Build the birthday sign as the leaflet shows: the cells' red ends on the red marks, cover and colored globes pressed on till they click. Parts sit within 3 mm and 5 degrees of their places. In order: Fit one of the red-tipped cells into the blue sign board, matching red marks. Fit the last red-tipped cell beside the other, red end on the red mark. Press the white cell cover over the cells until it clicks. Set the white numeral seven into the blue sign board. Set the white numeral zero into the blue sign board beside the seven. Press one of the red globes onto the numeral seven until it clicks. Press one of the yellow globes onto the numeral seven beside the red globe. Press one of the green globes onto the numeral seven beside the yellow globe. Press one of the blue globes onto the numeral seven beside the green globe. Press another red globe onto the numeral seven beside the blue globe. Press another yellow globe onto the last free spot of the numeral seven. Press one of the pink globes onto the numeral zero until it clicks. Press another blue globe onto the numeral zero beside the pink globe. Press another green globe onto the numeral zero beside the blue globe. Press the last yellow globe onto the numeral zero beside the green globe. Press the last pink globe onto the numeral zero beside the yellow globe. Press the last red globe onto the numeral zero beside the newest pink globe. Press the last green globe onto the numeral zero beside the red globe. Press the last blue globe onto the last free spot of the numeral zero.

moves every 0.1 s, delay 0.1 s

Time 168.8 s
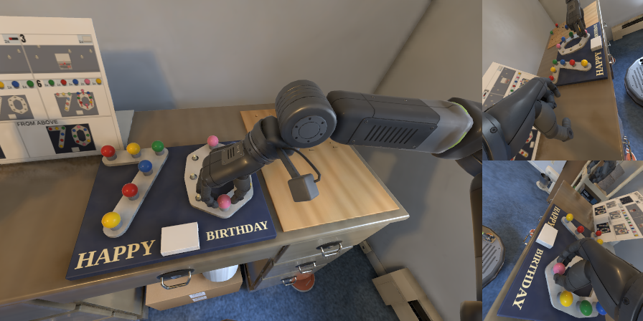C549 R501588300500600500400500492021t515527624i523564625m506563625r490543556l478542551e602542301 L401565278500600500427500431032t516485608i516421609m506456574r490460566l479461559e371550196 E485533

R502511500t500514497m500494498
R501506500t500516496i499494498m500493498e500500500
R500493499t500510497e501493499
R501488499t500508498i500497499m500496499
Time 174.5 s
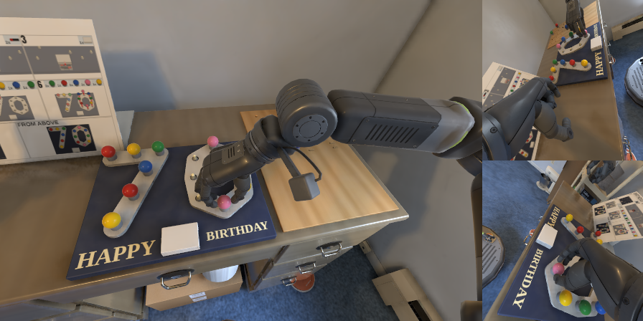C548 R501587301500600500400500492024t515527625i523566626m506567626r490540566l478539559e602541301 L401565278500600500427500431032t516485608i516421609m506456574r490460566l479461559e371550196 E485533

Rt500500499i500494500m500494500
Rt500500499i500499499m500494499
Rt501509498i500496499m500498499
Rt502520495i499493497m500496497r500501498l501501498
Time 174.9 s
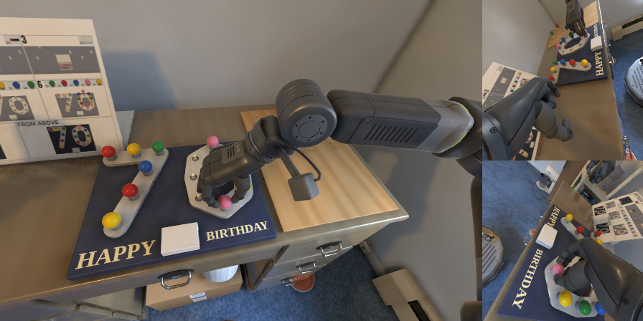C548 R501587301500600500400500492021t515526625i524563626m506562626r490540566l478539559e602541301 L401565278500600500427500431032t516485608i516421609m506456574r490460566l479461559e371550196 E485533

Rt502522494i499492498m500494497r500500497
R501500499t502519495m500493497l501501497
R501504499i498491497m500492497r500500497
R501508499t502519494i498490497r500500497l500500498
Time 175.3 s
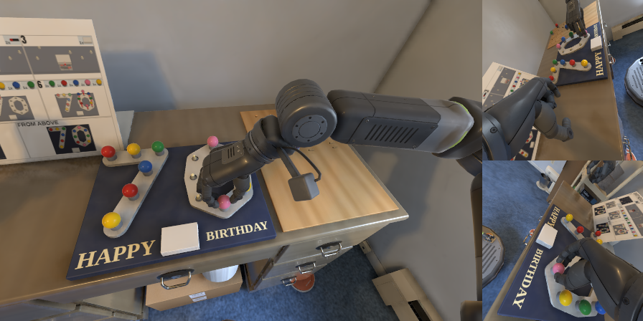C548 R501587301500600500400500492018t515530625i524563626m506563625r490540563l479540556e602541301 L401565278500600500427500431032t516485608i516421609m506456574r490460566l479461559e371550196 E485533

R501511499t502522492i498489496m500491496r500500497l500500498
R501512499t503524492i498488496m500490496r500500497l500500498
R501507499t503525491l500501498
R501502499r500501497l500501498
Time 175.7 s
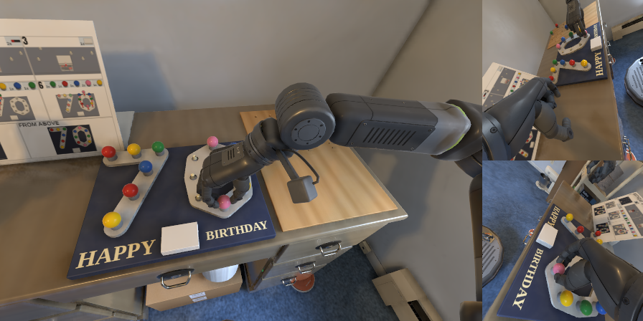C548 R501588301500600501400500492018t515529624i524562625m507562624r491540559l479540554e602542302 L401565279500600500427500431032t516485608i516421609m506456574r490460566l479461559e371550196 E485533

R501499499l500501498
R501496499
R501496499m499490496r499501499l500501499
hold
